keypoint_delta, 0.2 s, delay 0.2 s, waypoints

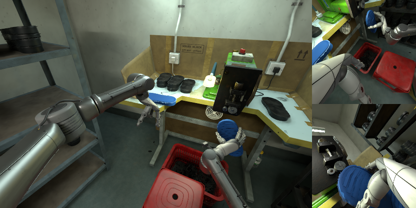R 406 555 586, 33 0 94, 86 -41 -30, 103, tips 9 -12 132, 25 108 136, 6 106 136, -11 105 132. L -38 489 571, -21 89 -40, -78 -40 -48, 104, tips 9 10 133, 26 -111 135, 7 -112 135, -11 -43 71. Base. Head 0 32. Camera 1278, 0 54 84, 100 0 0

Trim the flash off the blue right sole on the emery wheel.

R373480500557526485431434515t499547502i499480504m500487500r500493501 L514491508495502510481502514t500500500i500499500m500500500r500500500 B500500500
